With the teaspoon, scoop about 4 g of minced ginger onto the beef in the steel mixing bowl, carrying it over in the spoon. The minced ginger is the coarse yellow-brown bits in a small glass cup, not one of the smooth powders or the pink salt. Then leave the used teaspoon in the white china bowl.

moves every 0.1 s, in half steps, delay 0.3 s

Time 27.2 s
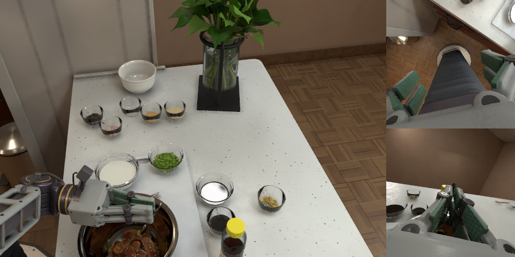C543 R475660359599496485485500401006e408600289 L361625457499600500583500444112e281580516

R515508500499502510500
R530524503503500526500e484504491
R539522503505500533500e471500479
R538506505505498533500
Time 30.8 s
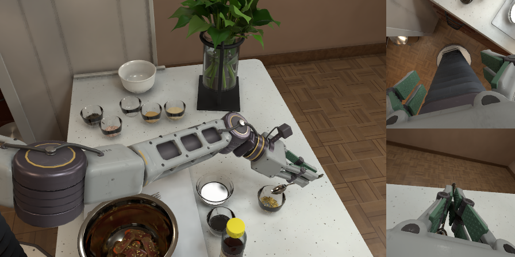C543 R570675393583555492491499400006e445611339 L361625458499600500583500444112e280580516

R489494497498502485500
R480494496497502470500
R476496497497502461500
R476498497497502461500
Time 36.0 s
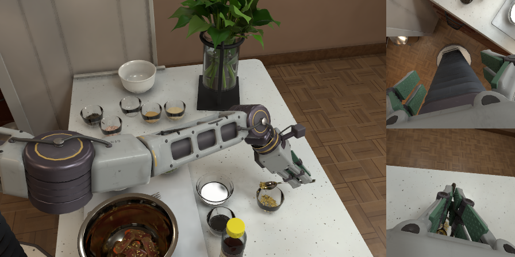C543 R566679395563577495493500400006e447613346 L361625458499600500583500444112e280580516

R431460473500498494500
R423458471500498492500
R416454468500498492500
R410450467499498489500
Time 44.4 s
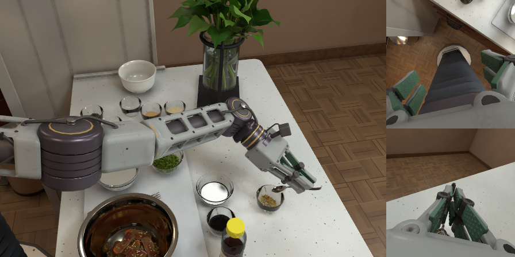C543 R567675389575546452446502416006e448614357 L361625457499600500583500444112e281580516

R483516509485500473500
R484526510487498480500
R490534505491498487500
R495528503
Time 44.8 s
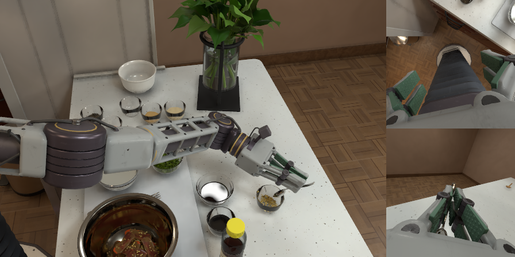C543 R564677391583521448447502415006e448618360 L361625458499600500583500444112e281580516

R498520501501498498500
R499512498510492503500
R501506496518484510500
R502504494524478511500e506474445
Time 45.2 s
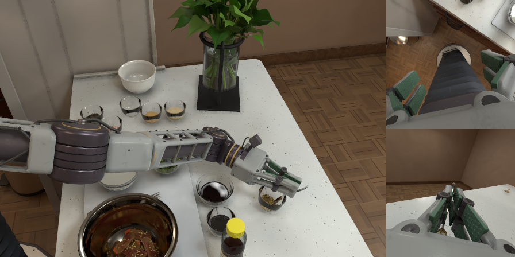C543 R563684393585511448448502415006e447624367 L361625458499600500583500444112e281580516

R502504494526476510500
R499504496527474508500
R499502496525474506500
R497502495525476506500
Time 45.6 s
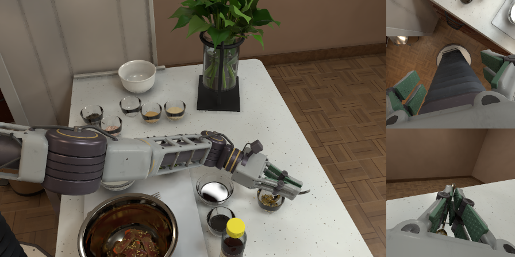C543 R564687392590522462458511410006e447621359 L361625457499600500583500444112e281580516

R494502492524478503500
R489502488520480502500
R488502486518484503500
R489498488509494505500
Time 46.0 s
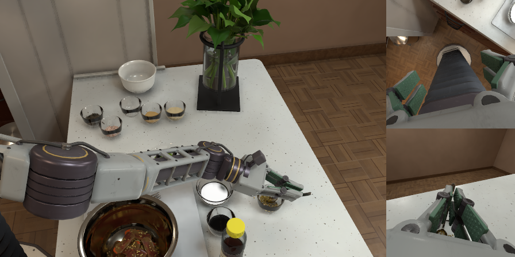C543 R564688391593531483474528407006e446617345 L361625457499600500583500444112e281580516

R490496491502502507500
R492494491496508507500
R493494489493510508500
R492496493490512512500
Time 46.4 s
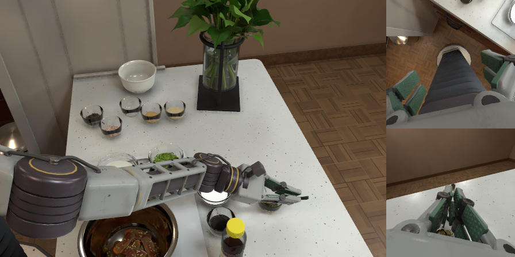C543 R562689389594535494481536409006e444615336 L361624457499600500583500444112e280580516

R493496494489516516500
R497494495489518522500
R501494496492518527500
R504496495497514530500
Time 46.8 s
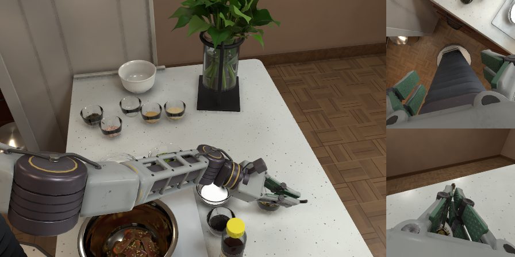C543 R561690387590542485471529409006e444614337 L361625458499600500583500444112e280580516

R506496495503510532500
R506494493505508533500
R504492493501508532500
R504480495494510525500
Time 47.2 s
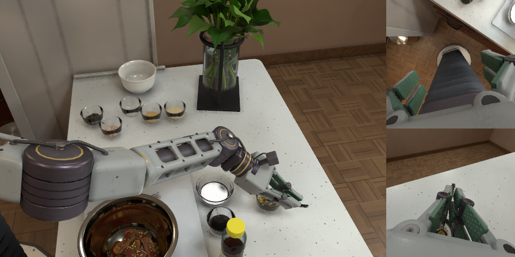C543 R562690386577558473455518412006e446614343 L361625458499600500583500444112e281580516

R502468501490510520500e509496567
R502456501491508516500
R504450499492506512500
R501468496
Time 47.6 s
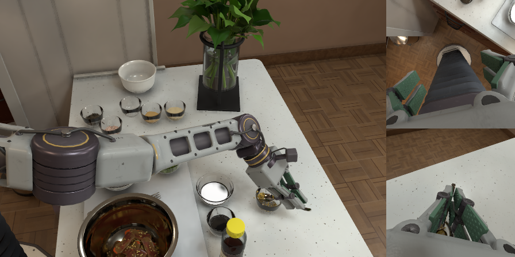C543 R564688385560573469447508416006e447614350 L361625457499600500583501444112e280580516

R499486498499500502500
hold
hold
hold
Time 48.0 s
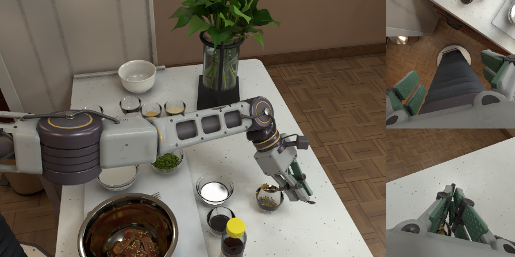C543 R565681385553577464444500417006e448612358 L361625458499600500583500444112e281580516

R494494500
R486488498499498498500
R473480494499494496500
R461476490499492496500
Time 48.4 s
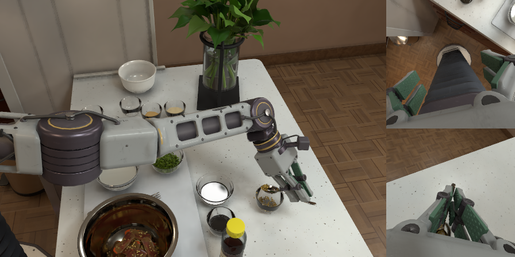C543 R565681385553577464444500417006e448612358 L361625457499600500583500444112e281580516

R457474489499492496500
R455474489497492495500
R449470489497488495500
R441466489498486493500
